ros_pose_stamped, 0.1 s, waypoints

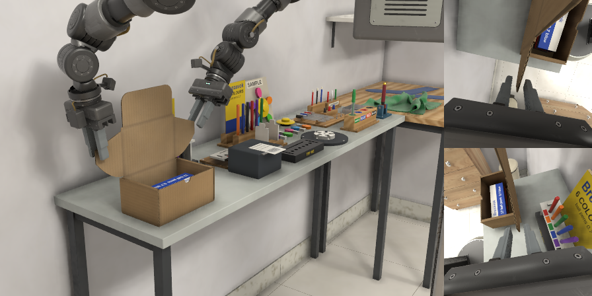R 570 -89 172, 18 64 -74, 96 -28 0, 24. L 664 227 168, -5 -17 -98, -96 28 0, 24. Base. Camera -23 1189 537, 36 -88 -30, -93 -38 0
right_pose: {position: {x: 0.5703, y: -0.0885, z: 0.1716}, orientation: {x: -0.747, y: -0.560, z: -0.285, w: 0.217}}
right_gripper: {position: 0.0236}
left_pose: {position: {x: 0.6642, y: 0.2268, z: 0.1683}, orientation: {x: 0.597, y: -0.797, z: 0.054, w: 0.071}}
left_gripper: {position: 0.0237}
base: {forward: 0.0000, left: 0.0000, turn_left: 0.000}

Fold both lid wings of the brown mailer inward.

right_pose: {position: {x: 0.5730, y: -0.0789, z: 0.1604}, orientation: {x: -0.748, y: -0.558, z: -0.287, w: 0.215}}
right_gripper: {position: 0.0176}
left_pose: {position: {x: 0.6638, y: 0.2254, z: 0.1621}, orientation: {x: 0.595, y: -0.800, z: 0.051, w: 0.068}}
left_gripper: {position: 0.0177}
base: {forward: 0.0001, left: 0.0000, turn_left: -0.001}
